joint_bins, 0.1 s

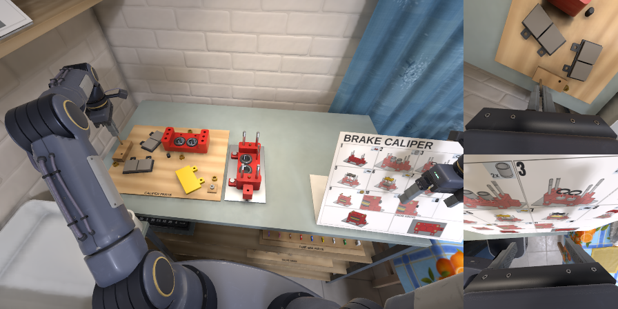R joints -33 13 -65 95 -5 69 -37, 382 -419 992, 0 0 -100, 12 -99 0, 100. L joints 29 40 -9 51 -11 78 -96, 504 561 922, 0 0 -100, -88 -47 0, 5. Torso joints 453. Base. Head 12 50. Camera 48 16 1462, 62 13 -77, 20 -98 0

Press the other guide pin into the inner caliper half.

128 128 128 128 128 128 128 232 126 126 128 125 128 133 128 1 128 128 128 128 128 128
